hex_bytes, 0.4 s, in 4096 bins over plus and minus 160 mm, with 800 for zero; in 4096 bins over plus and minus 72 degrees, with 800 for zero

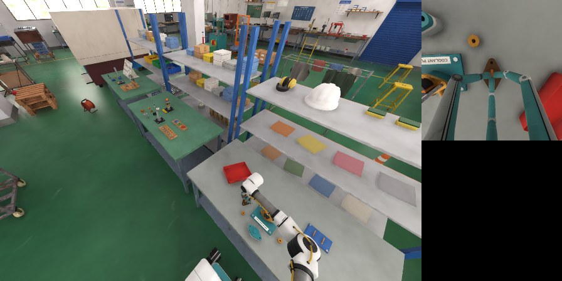R 274 1086 440, 0 100 0, -16 0 99, 1, tips 0 -8 199, 8 5 199, -4 2 199. Base. Camera 1986, 0 71 70, 100 0 0

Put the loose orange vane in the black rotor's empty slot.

65858E5047FF8007F2FFF8007EF80B80D80C8007DF816815800800800
